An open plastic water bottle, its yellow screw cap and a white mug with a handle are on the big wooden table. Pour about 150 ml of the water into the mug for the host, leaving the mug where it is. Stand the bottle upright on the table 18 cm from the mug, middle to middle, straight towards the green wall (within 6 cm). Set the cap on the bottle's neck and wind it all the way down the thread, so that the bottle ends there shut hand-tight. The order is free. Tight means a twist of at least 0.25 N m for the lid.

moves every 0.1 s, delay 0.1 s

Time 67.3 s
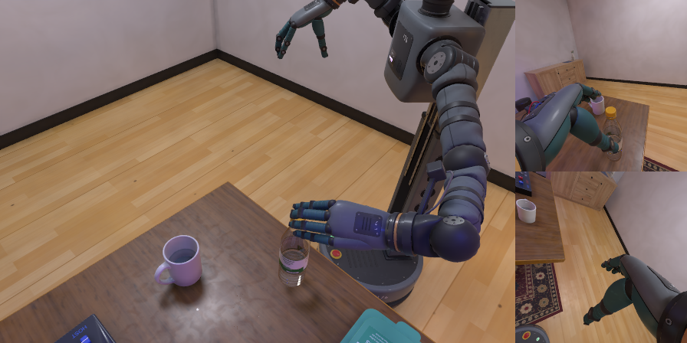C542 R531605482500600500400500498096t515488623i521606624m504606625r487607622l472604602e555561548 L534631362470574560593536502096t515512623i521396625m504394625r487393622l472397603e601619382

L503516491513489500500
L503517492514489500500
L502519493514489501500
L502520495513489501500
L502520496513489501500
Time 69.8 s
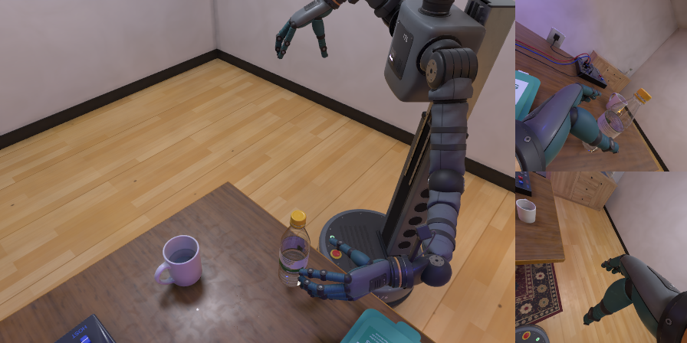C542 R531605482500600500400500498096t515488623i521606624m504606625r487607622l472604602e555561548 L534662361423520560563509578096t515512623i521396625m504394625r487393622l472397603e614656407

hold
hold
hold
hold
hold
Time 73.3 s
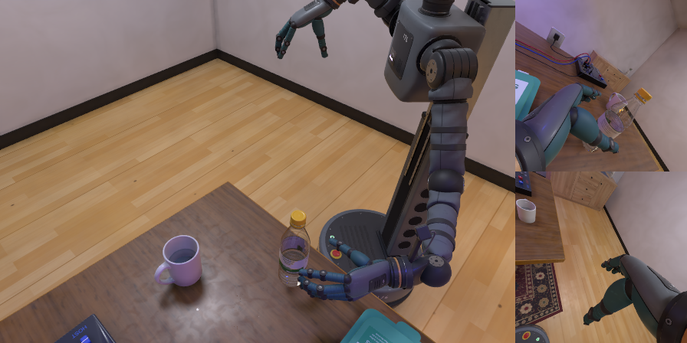C542 R531605482500600500400500498096t515488623i521606624m504606625r487607622l472604602e555561548 L534662361423521560563509578096t515512623i521396625m504394625r487393622l472397603e614656407

hold
hold
hold
hold
hold
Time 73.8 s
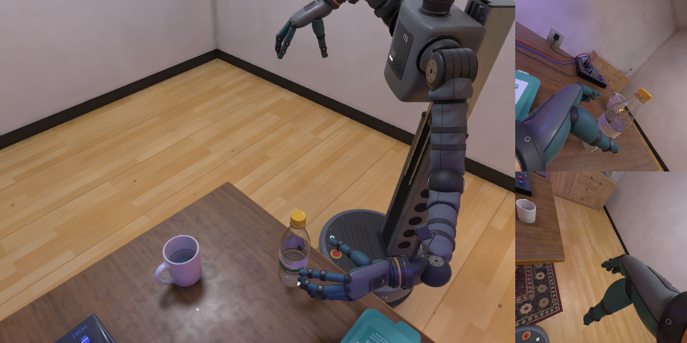C542 R531605482500600500400500498096t515488623i521606624m504606625r487607622l472604602e555561548 L534662361423521560563509578096t515512623i521396625m504394625r487393622l472397603e614656407

hold
hold
hold
hold
hold
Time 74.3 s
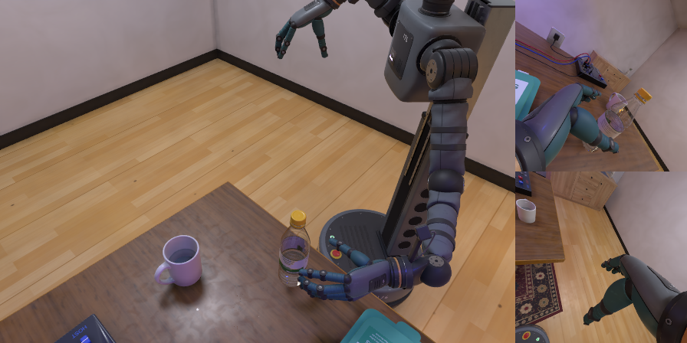C542 R531605482500600500400500498096t515488623i521606624m504606625r487607622l472604602e555561548 L534662361423521560563509578096t515512623i521396625m504394625r487393622l472397603e614656407

hold
hold
hold
hold
hold
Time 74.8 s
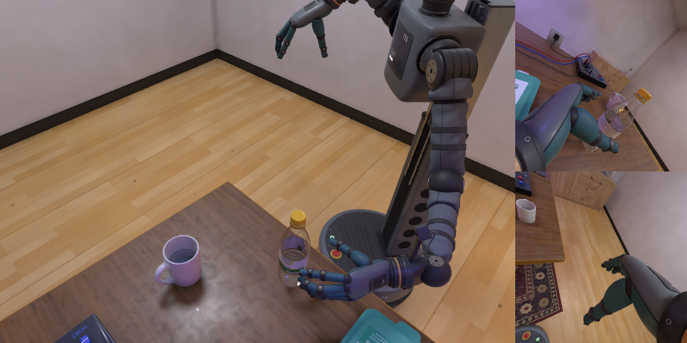C542 R531605482500600500400500498096t515488623i521606624m504606625r487607622l472604602e555561548 L534662361423521560563509578096t515512623i521396625m504394625r487393622l472397603e614656407

hold
hold
hold
hold
hold
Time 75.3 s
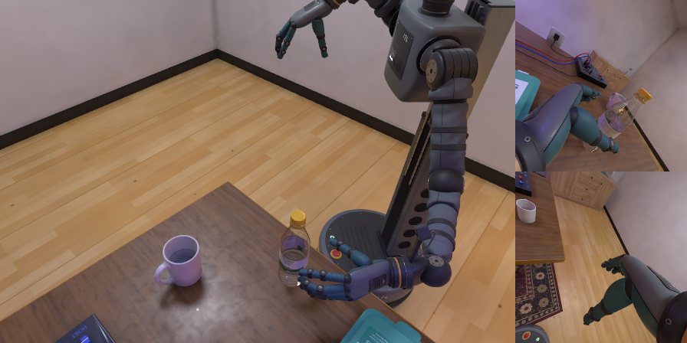C542 R531605482500600500400500498096t515488623i521606624m504606625r487607622l472604602e555561548 L534662361423521560563509578096t515512623i521396625m504394625r487393622l472397603e614656407

hold
hold
hold
hold
hold
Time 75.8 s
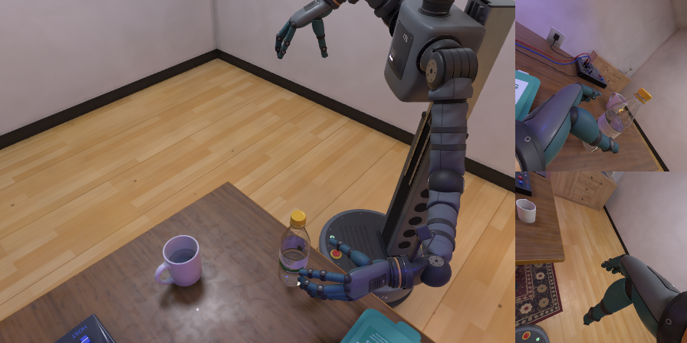C542 R531605482500600500400500498096t515488623i521606624m504606625r487607622l472604602e555561548 L534662361423521560563509578096t515512623i521396625m504394625r487393622l472397603e614656407

hold
hold
hold
hold
hold
